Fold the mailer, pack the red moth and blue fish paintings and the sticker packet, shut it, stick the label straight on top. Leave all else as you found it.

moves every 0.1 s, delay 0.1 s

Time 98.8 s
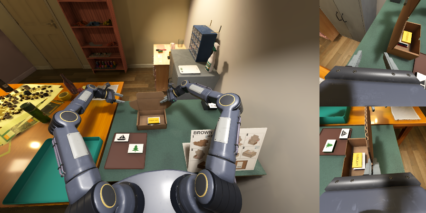C548 R503652400424565499494494600002e580590332 L428653410570564533537507407064e400598315 E494548

hold
hold
hold
hold
L514499499
L527499499
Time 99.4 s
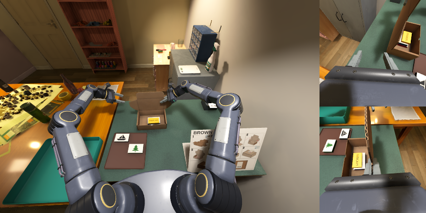C548 R503652400424565499494494600003e580590332 L428653409570564533537507407064e400598315 E494548

L529499493
L523500486
L514500479
L509501475500501500500
L512501475500504500500
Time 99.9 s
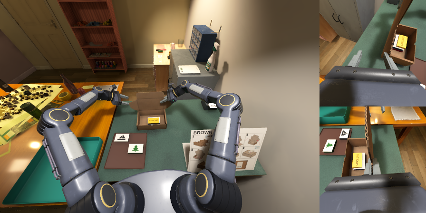C548 R503652400424565499493494600003e580590332 L440654403569564533537507407064e398590311 E494548

L518501478500509500500
L525501482500512500500
L529501487500514500500
L530500493500514500500
L530500498500513500500
